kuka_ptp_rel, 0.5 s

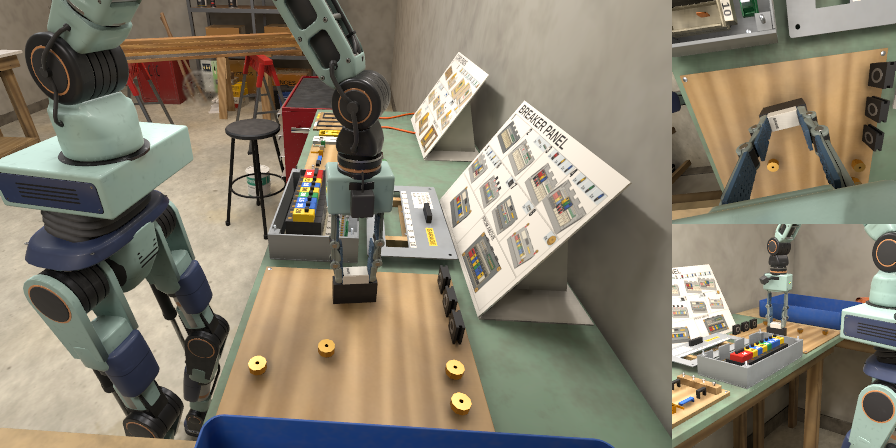R joints 7 39 1 107 -1 34 67, 506 -56 71, 1 0 -100, 96 29 1, 42. Torso joints 452. Base. Camera 580 -583 486, -17 83 -53, 98 21 1

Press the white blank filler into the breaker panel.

PTP_REL {A1 -7.70, A2 -13.84, A3 -1.06, A4 11.86, A5 1.35, A6 2.18, A7 9.37}
GRIP(32.9)
